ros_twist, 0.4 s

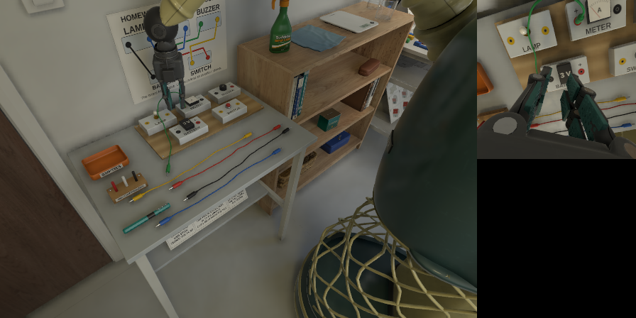R 816 -35 144, 1 -1 -100, -86 -51 0, 27. Base. Camera 344 580 647, 27 -64 -72, -92 -38 0

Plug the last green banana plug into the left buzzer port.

twist: {linear: {x: -0.046, y: 0.143, z: -0.017}, angular: {x: 0.80, y: 0.43, z: -0.07}}
gripper: {position: 0.027}
cmd_vel: {linear: {x: 0.000, y: 0.000}, angular: {z: 0.000}}
